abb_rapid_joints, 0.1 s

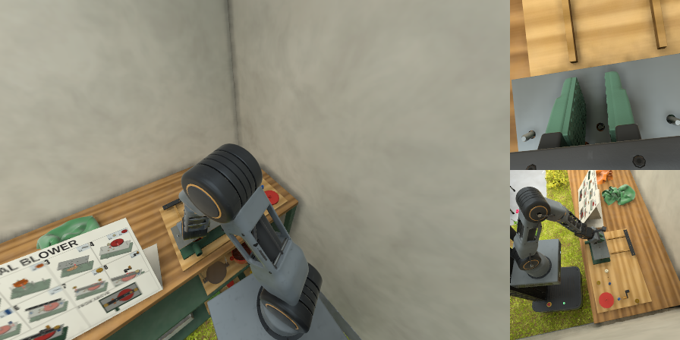R joints -28 24 133 42 -22 157, 470 168 105, 67 8 -74, 12 -99 1, 21. Torso joints 523. Base. Camera 12 125 737, 64 -37 -67, -50 -87 0
MoveAbsJ [-28.3,23.5,133.3,41.6,-22.2,156.6], vmax, fine, tool0;
g_MoveTo 20.8;
Set_torso [522.5];
Set_base [0.0,0.0,0.0];

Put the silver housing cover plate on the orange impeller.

MoveAbsJ [-28.5,26.4,133.0,38.1,-24.3,160.5], vmax, fine, tool0;
g_MoveTo 0.0;
